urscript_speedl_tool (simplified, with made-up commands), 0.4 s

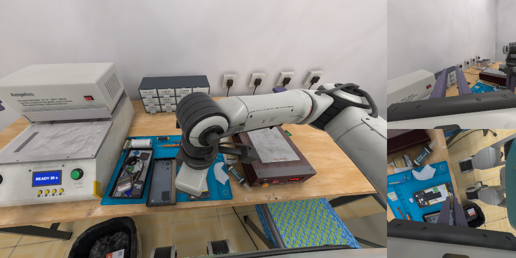R 10 380 140, 0 100 1, -33 1 -94, 9. L -370 133 196, 62 -1 79, 79 0 -62, 24. Base. Head -5 46. Camera 487, 0 72 70, 100 0 0

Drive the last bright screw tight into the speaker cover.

right: speedl(in_tool([-0.001, 0.000, 0.007, 0.00, 0.00, -0.01]), a=5)
right: rq_move(255)
left: speedl(in_tool([0.000, 0.000, 0.000, 0.00, 0.00, 0.00]), a=5)
left: rq_move(207)
set_base([0.000, 0.000, 0.000])
set_head([0.00, 0.00])
